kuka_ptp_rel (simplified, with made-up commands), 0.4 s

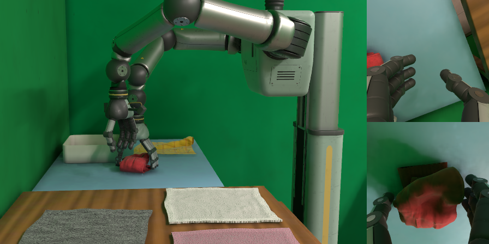R joints 94 12 -120 88 -60 5 3, 530 -53 28, 0 1 -100, -96 28 0, 117, tips 0 -68 146, 23 68 147, 0 67 147, -23 67 147. L joints 106 22 -120 88 -67 15 31, 579 142 133, 0 0 -100, 57 82 0, 41, tips 0 30 145, 23 -28 146, 0 -29 147, -23 -28 146. Torso joints 720. Base. Camera 502 1581 425, -9 -98 -15, -100 9 0

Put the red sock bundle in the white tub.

R: PTP_REL {A1 -1.56, A2 -0.49, A3 -0.59, A4 -1.41, A5 0.90, A6 -0.73, A7 -0.69}
R: GRIP(120.3)
R: SET_thumb({thumb_x 0.0, thumb_y -5.7, thumb_z -2.5})
R: SET_index({index_x 0.0, index_y 1.4, index_z -0.7})
R: SET_middle({middle_x 0.0, middle_y 3.2, middle_z -1.4})
R: SET_ring({ring_x 0.0, ring_y 2.9, ring_z -0.9})
L: PTP_REL {A1 -0.03, A2 -0.07, A3 -0.02, A4 -0.15, A5 0.00, A6 0.07, A7 -0.08}
L: GRIP(40.6)
